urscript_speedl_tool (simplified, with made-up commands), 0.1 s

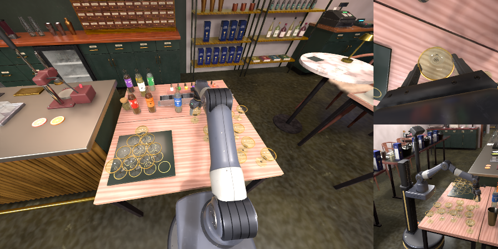R 64 642 714, -10 99 10, 70 0 71, 79. Base. Head -7 48. Camera 777, 0 74 67, 100 0 0

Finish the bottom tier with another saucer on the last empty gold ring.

speedl(in_tool([-0.035, -0.183, -0.130, 0.01, 0.00, -0.11]), a=5)
rq_move(76)
set_base([0.000, 0.000, 0.00])
set_head([0.00, 0.00])
